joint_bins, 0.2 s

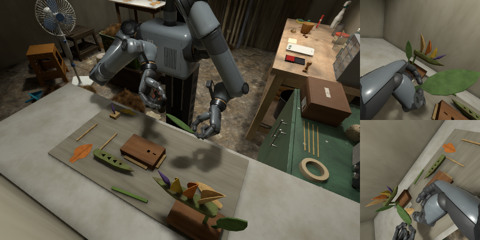R joints 55 18 -37 120 -147 91 -26, 444 182 262, 27 93 -25, 64 -37 -68, 24, tips 17 27 123, 25 67 125, 6 67 124, -13 40 67. L joints 141 25 140 137 -50 -74 -73, 455 340 175, 62 -56 -55, -67 -74 1, 3, tips 17 -32 108, 25 -56 109, 6 -45 64, -14 -43 57. Torso joints 617. Base. Camera 879 477 691, -64 -30 -71, -46 89 4

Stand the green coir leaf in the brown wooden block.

156 120 95 116 107 132 176 64 128 128 128 128 128 128 128 128 128 128 128 128 131 130 128 131 131 127 130 1 128 128 128 128 128 128 128 128 128 128 128 128 127 128 128 128
